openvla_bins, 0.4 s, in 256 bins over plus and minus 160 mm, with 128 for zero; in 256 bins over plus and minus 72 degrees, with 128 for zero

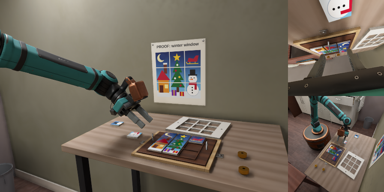R 5 97 773, 72 66 -21, 44 -21 87, 57. Camera 326, -6 -98 -20

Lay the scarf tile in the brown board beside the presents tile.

88 130 166 128 124 129 132
